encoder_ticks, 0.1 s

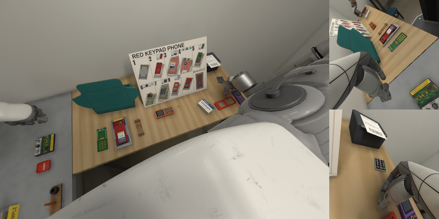R joints 45 100 -116 116 -2 -46 149, 364 -619 808, 0 0 -100, 60 -80 0, 0, tips 18 39 122, 19 61 124, 7 47 75, -11 44 66. L joints 59 82 -70 119 99 -52 -61, 562 337 958, 29 19 -94, 16 96 24, 2, tips 17 -37 122, 19 -64 124, 7 -47 81, -11 -43 71. Torso joints 762. Base. Head -29 60. Camera 112 -33 1444, 43 -24 -87, -48 -87 0
2560,3181,732,3367,2023,1523,3745,0,18,39,122,19,61,124,7,47,75,-11,44,66,2723,2983,1257,3397,3174,1461,1349,2,17,-37,122,19,-64,124,7,-47,81,-11,-43,71,762,0,0,2048,1718,2732

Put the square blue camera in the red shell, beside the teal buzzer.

2562,3184,733,3370,2025,1523,3742,0,18,42,121,19,58,122,7,47,75,-11,45,65,2723,2983,1257,3397,3174,1461,1349,2,18,-38,122,19,-64,124,7,-47,81,-11,-43,71,762,0,0,2048,1718,2731
